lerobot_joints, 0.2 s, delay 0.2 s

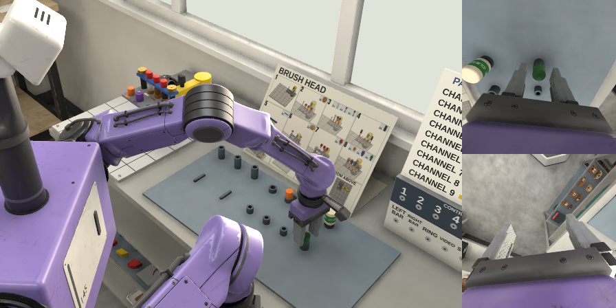R joints 150 52 57 121 -17 -108 93, 380 -189 333, 0 0 -100, 0 100 0, 94. L joints 120 -11 -22 84 49 -52 115, 561 308 55, 0 1 -100, -77 -64 0, 43. Torso joints 749. Base. Camera 398 -591 1001, -3 79 -61, 100 3 0
{"right_j1.pos": 150.2, "right_j2.pos": 52.2, "right_j3.pos": 57.0, "right_j4.pos": 120.9, "right_j5.pos": -17.5, "right_j6.pos": -108.4, "right_j7.pos": 92.6, "right_grip.pos": 100, "left_j1.pos": 120.2, "left_j2.pos": -11.3, "left_j3.pos": -21.6, "left_j4.pos": 83.9, "left_j5.pos": 48.9, "left_j6.pos": -52.1, "left_j7.pos": 114.9, "left_grip.pos": 46, "t1.pos": 749.5, "forward.pos": 0.0, "left.pos": 0.0, "turn_left.pos": 0.0}

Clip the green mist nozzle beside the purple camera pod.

{"right_j1.pos": 150.2, "right_j2.pos": 52.2, "right_j3.pos": 57.0, "right_j4.pos": 120.9, "right_j5.pos": -17.5, "right_j6.pos": -108.4, "right_j7.pos": 92.6, "right_grip.pos": 100, "left_j1.pos": 119.6, "left_j2.pos": -11.2, "left_j3.pos": -21.5, "left_j4.pos": 83.7, "left_j5.pos": 48.9, "left_j6.pos": -51.3, "left_j7.pos": 114.5, "left_grip.pos": 46, "t1.pos": 749.5, "forward.pos": -0.1, "left.pos": -0.1, "turn_left.pos": 0.0}
